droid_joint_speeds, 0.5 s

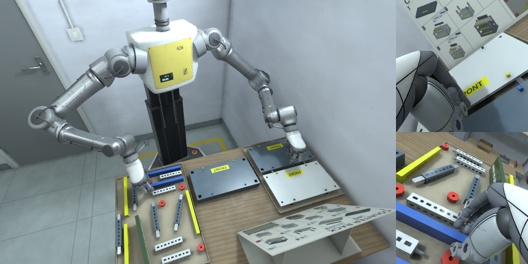R joints 3 69 -25 126 -149 58 -109, 452 -318 37, 5 20 -98, 97 -24 0, 21, tips 15 32 134, 25 70 135, 6 69 135, -11 44 71. L joints 22 46 -31 100 30 -48 28, 695 322 58, 20 -5 -98, -95 24 -21, 0, tips 22 -48 87, 19 -52 135, 7 -47 80, -11 -44 71. Torso joints 825. Base. Camera 1001 -354 871, -62 34 -71, 50 87 -2

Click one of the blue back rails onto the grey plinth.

[0.00, 0.00, 0.00, 0.00, 0.00, 0.00, 0.00, 1.00, 0.007, 0.040, -0.004, -0.002, -0.035, -0.005, -0.001, -0.039, -0.009, 0.000, 0.000, 0.000, 0.00, 0.00, 0.00, 0.00, 0.00, 0.00, 0.00, 1.00, 0.000, 0.000, 0.000, 0.000, 0.000, 0.000, 0.000, 0.000, 0.000, 0.000, 0.000, 0.000, 0.000, 0.000, 0.000, 0.000]
